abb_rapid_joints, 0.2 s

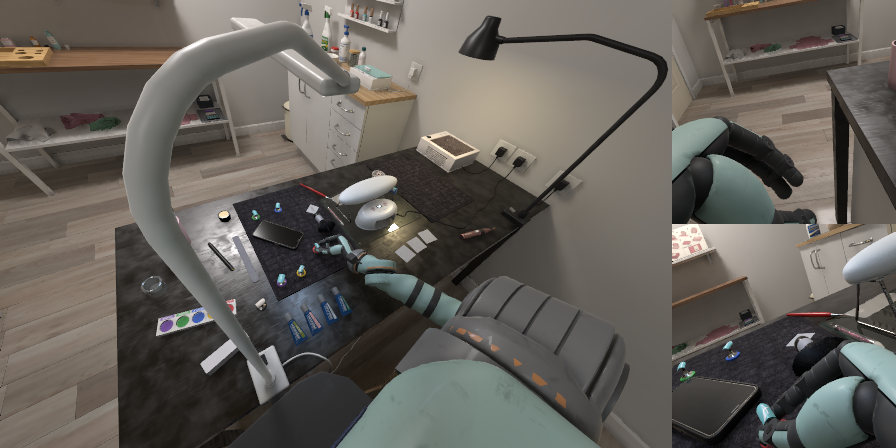R joints -15 37 -5 117 5 -22 115, 436 -313 35, 65 64 -42, 70 -71 0, 0, tips 12 33 105, 13 48 106, 5 37 59. L joints 5 23 26 127 86 -103 57, 418 311 117, 10 -56 -82, -99 -17 0, 17, tips 13 -24 104, 20 -54 105, 6 -54 106. Torso joints 208. Base. Head -40 41. Camera 143 -55 578, 46 -49 -74, -64 -76 11
T_ROB_R: MoveAbsJ [-14.7,37.3,-4.7,117.3,5.4,-21.6,114.8], vmax, fine, tool0;
T_ROB_R: g_MoveTo 0.0;
T_ROB_R: Set_thumb [12.5,32.8,105.1];
T_ROB_R: Set_index [13.2,48.5,106.1];
T_ROB_R: Set_middle [5.2,36.6,59.5];
T_ROB_L: MoveAbsJ [4.7,23.3,25.9,127.3,85.8,-102.6,56.7], vmax, fine, tool0;
T_ROB_L: g_MoveTo 17.2;
T_ROB_L: Set_thumb [12.6,-24.4,104.1];
T_ROB_L: Set_index [19.6,-54.0,105.0];
T_ROB_L: Set_middle [5.9,-54.3,105.7];
Set_torso [207.7];
Set_base [0.0,0.0,0.0];
Set_head [-40.5,40.7];

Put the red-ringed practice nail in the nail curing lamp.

T_ROB_R: MoveAbsJ [-18.4,34.0,1.1,119.6,3.8,-23.6,117.4], vmax, fine, tool0;
T_ROB_R: g_MoveTo 0.2;
T_ROB_R: Set_thumb [12.8,37.4,103.8];
T_ROB_R: Set_index [13.6,43.9,104.9];
T_ROB_R: Set_middle [5.2,36.6,59.3];
T_ROB_L: MoveAbsJ [4.7,23.3,26.0,127.4,85.9,-102.6,56.8], vmax, fine, tool0;
T_ROB_L: g_MoveTo 17.4;
T_ROB_L: Set_thumb [12.6,-24.2,104.1];
T_ROB_L: Set_middle [5.9,-55.0,105.1];
Set_head [-40.3,40.7];
